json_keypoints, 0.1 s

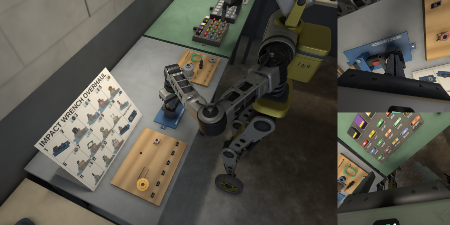R 329 -431 189, 0 0 -100, -50 -87 0, 110. L 397 298 90, 0 0 -100, 50 87 0, 2. Base. Camera 131 927 911, 25 -56 -79, -91 -41 0
{"right": {"points": [329.0, -431.2, 309.1, 362.0, -374.7, 189.3, 296.9, -487.2, 188.9]}, "left": {"points": [396.7, 297.3, 210.0, 402.4, 307.2, 90.1, 391.4, 288.1, 90.0]}, "base": [0.0, 0.0, 0.000]}

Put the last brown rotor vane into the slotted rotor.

{"right": {"points": [329.0, -431.2, 309.3, 361.9, -374.7, 189.5, 296.8, -487.2, 189.1]}, "left": {"points": [396.5, 297.3, 209.8, 405.7, 313.1, 89.9, 387.7, 281.9, 89.8]}, "base": [-0.2, 0.0, 0.000]}
